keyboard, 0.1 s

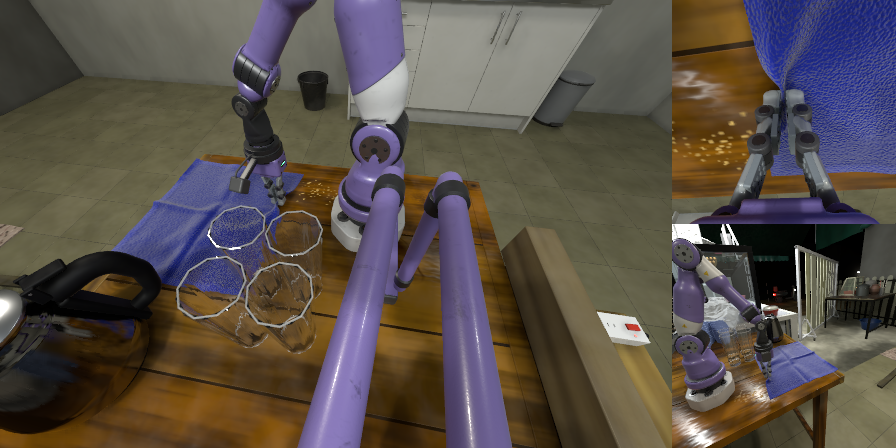R -129 382 380, 2 100 -1, -97 2 25, 3. Camera 400, 0 78 63, 100 0 0

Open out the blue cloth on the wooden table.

> d1 w1 z27
